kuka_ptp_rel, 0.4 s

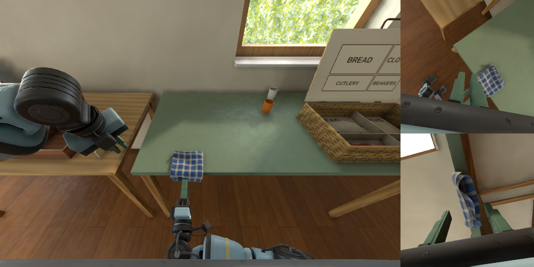R joints 46 3 -86 88 -70 -84 4, 425 60 -10, 100 0 0, 0 -1 -100, 64. L joints 107 56 -67 129 80 -100 -68, 446 243 218, 29 1 -96, 66 -73 20, 12. Torso joints 420. Base. Head 0 45. Camera 189 0 530, 71 0 -70, 0 -100 0

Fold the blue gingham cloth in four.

R: PTP_REL {A1 3.15, A2 -0.61, A3 1.24, A4 -3.19, A5 2.81, A6 2.37, A7 1.59}
